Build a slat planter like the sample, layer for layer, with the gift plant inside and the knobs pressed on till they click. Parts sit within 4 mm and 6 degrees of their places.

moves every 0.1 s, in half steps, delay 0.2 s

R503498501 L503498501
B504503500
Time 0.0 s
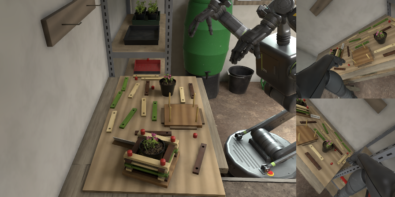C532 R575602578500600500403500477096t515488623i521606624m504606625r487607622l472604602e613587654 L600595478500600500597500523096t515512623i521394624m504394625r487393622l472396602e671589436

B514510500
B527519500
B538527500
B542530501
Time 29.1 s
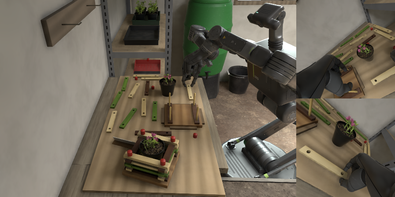C532 R558668553500600499400500505011t516530624i516566625m507545563r490542556l478541551e579617631 L551628508500600500600500495021t514478624i515428625m506457574r490460566l479461559e616588438

R488454508t499499500i499499500m499500506l501499505
R469436520501504502500t500502500m499500504r500500502 L505506509
R447432536501508502500t500502500i500498500r500500502l500501503 L507524527
R433434545500510500500m500500502r500500502l500500502 L510542545
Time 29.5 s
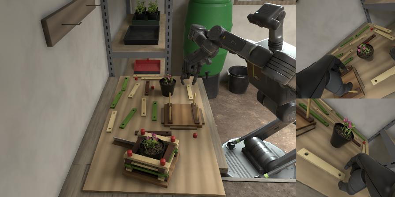C532 R557664554500600500400501506024t515520624i515574625m506543571r490540562l479539556e580615632 L551628508500600500600500495021t514478624i515428625m506457574r490460566l479461559e616588438

R428434549500510500500r500500502 L512554557
R428436549500510500500r500500502 L514558565
R430436548500512500500 L517560566e467510552
R432434547501512502500 L516560564e469510556
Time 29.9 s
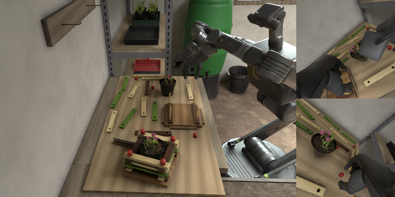C532 R543650563500600500401500512021t515522624i515573625m506543574r490540565l478539559e584612637 L553637517500600500600500495021t514478624i515428625m506457574r490460566l479461559e612589443

R431434546501510502500 L516558564e468514560
R436438542501510502500 L514554559
R446450534501508502500 L512544547
R464464523501506502500 L508528529
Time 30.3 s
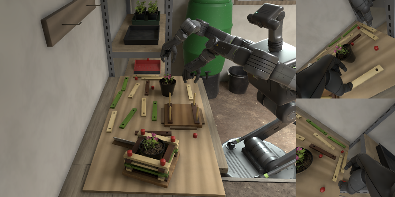C532 R529638572501600499402501520021t515522624i515572625m506543574r490540566l478539560e585608637 L555649529500600500600500495021t514478624i515428625m506457574r490460566l479461559e605592454

R486482509 L504510511
L503500501
L504498499
L504498499498500501500
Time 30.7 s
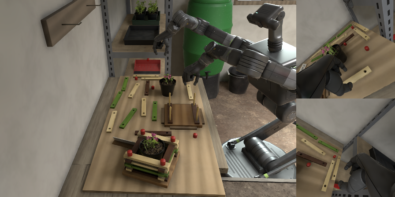C532 R518629579500600499403501525021t515522624i515572625m506543574r490540566l478539560e584606635 L557657539500600500600500495021t514478624i515428625m506457574r490460566l479461559e601594461

hold
hold
hold
hold
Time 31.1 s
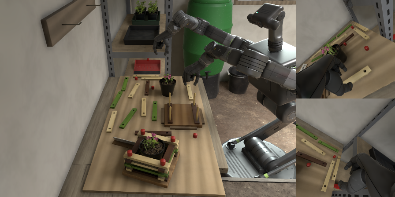C532 R518629579500600500403500525021t515522624i515572625m506543574r490540566l478539560e584606635 L557657539500600499600500495021t514478624i515428625m506457574r490460566l479461559e601594461

R504496494
L501496497
hold
hold
hold
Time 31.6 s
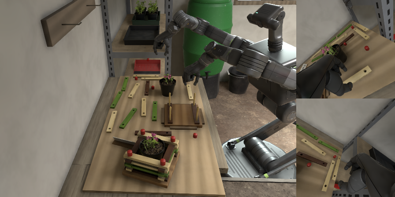C532 R519629578500600500403500525021t515522624i515572625m506543574r490540566l478539560e584606635 L557657538500600499600500495021t514478624i515428625m506457574r490460566l479461559e601594461

L504524499t501498500i500502500
L503548501502500499500t501494499i500506499m500500499r500500499l500499499
L503554501t501498500i500502500m499500500r500501500l500499500e487524507
L502544499t500495499i500506499m500500499r500500499l500500499
L502524499t500502500i500499500m500500501r500500501l500500501
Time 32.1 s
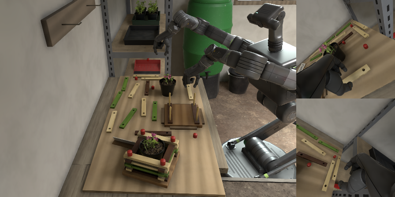C532 R519628578500600500403500525021t515522624i515572625m506543574r490540566l478539560e584606635 L557662539500600500600500495018t515476624i515430625m506457574r490460566l479461559e600597461

hold
Lt500503501m500500501
Li500497501
Lt500500501i500499501
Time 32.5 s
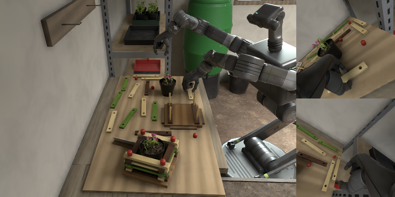C532 R519628578500600500403500525021t515522624i515572625m506543574r490540566l478539560e584606635 L557668539500600500600500496015t515474624i515432625m506457574r490460566l478461559e599599462

L504500499t500496501i500503501
L504498499
Lt500494500i500505500
Lt500493499i500507499
L504502499t499494499i500508499
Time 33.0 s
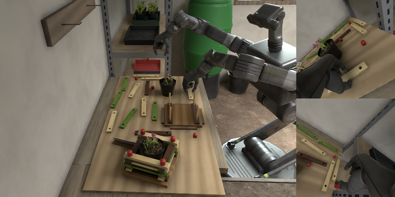C532 R519629578500600500403500525021t515522624i515572625m506543574r490540566l478539560e584606635 L557668539500600500600500495014t515473625i515432626m506457575r490460566l478461560e599599462

Lt500499499i500503499
L504504499t501493498i501509498m500500499r500500499l501500499
Lt501487496i502515495m500500497r500500497l501500497
Lt502483495i503519494
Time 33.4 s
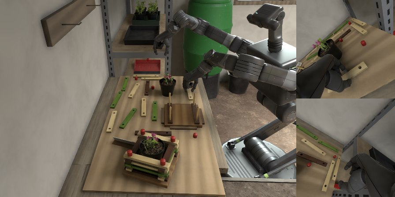C532 R519629578500600500403500525021t515522624i515572625m506543574r490540566l478539560e584606635 L557668539500600500600500495008t515469625i515435626m506457575r490460566l478461560e599599462

Lm500500497r500500497l501500497
Li503518494m500500497r500500497
Lm500500497r500500497l500500498
Lm500500497r500500497l500500498
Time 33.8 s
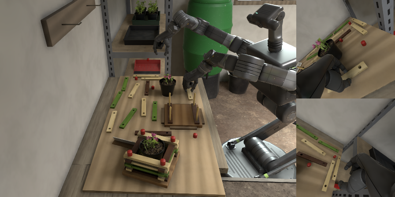C532 R519629578500600500403500525021t515522624i515572625m506543574r490540566l478539560e584606635 L557668539499600500600501495006t515467624i515435626m506457571r490460563l479461556e599599462

L506498498
L504474494499498498500m500500497r500499497l500499498
L502444489500494500500
L494420472501484502500m500500497l500499498
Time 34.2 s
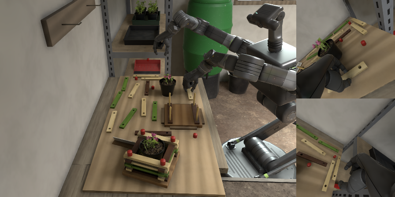C532 R519629578500600500403500525021t515522624i515572625m506543574r490540566l478539560e584606635 L557668539500600500600500495006t515467624i515436625m507456568r490460560l479460554e599599462

L490416453500472500500m500500497r499499498e526458482
L483422434500460500500e527458482
L480432424500454500500e524468483
L478438419500450500500m500498499r500498499l500499499e522474484
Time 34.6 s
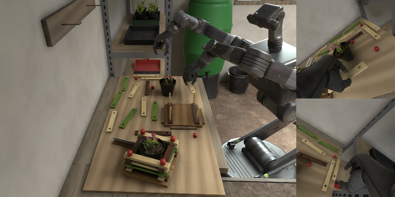C532 R519628578500600500403500525021t515522624i515572625m506543574r490540566l478539560e584606635 L556654533500600500600500507006t515467624i515436625m507456564r490459557l479459552e603592459

L477444417500448500500e521476486
L478448412500446500500e519478489
L479456410500444500500e514486491
L476466407500442500500e508492493
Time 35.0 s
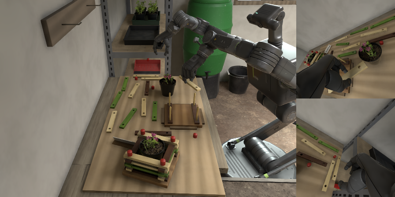C532 R518628578500600500403500525021t515522624i515572625m506543574r490540566l478539560e584606635 L550639514500600501588500547007t515467624i515436625m507455562r490457556l478458551e609586455

L472472402500440500500e504496494
L474484401498440501500e499502498
L474494401498440501500
L474500403500440500500
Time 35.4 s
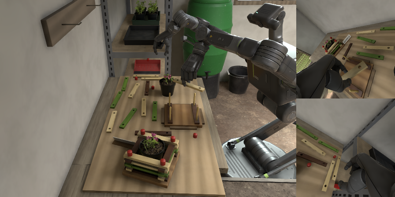C532 R519628578500600500403500525021t515522624i515572625m506543574r490540566l478539560e584606635 L544632493500600501560499580007t515467624i515436625m507455562r490457556l478458551e611583452

L474504403500442500500
L479506416498450501500
L484506436498460501500
L492502465498478501500
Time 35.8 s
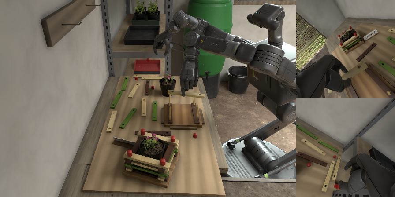C532 R519629578500600500403500525021t515522624i515572625m506543574r490540566l478539560e584606635 L538633472500600501520499598007t515467624i515436625m507455562r490457556l478458551e609586451

hold
hold
hold
L504498499500500500500
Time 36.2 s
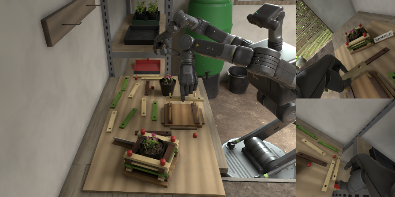C532 R519629578500600500403500525021t515522624i515572625m506543574r490540566l478539560e584606635 L536634466500600500506500600007t515467624i515436625m507455562r490457556l478458551e607589452

hold
L502512499e494502506
L501536502501500496500
L503544503
L503536501
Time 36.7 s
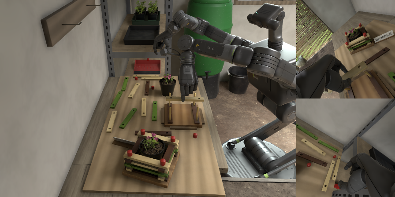C532 R519628578500600500403500525021t515522624i515572625m506543574r490540566l478539560e584606635 L536635466500600500506500600007t515467624i515436625m507455562r490457556l478458551e607589452

L502524499
L504518499
L504512499
hold
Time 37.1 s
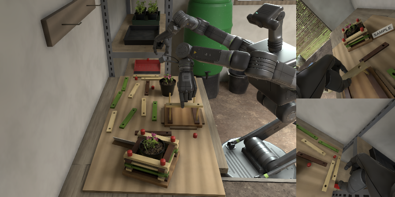C532 R519629578500600500403500525021t515522624i515572625m506543574r490540566l478539560e584606635 L536643467502600500506500600007t515467624i515436625m507455562r490457556l478458551e606592451

hold
hold
L502520499
L502544499
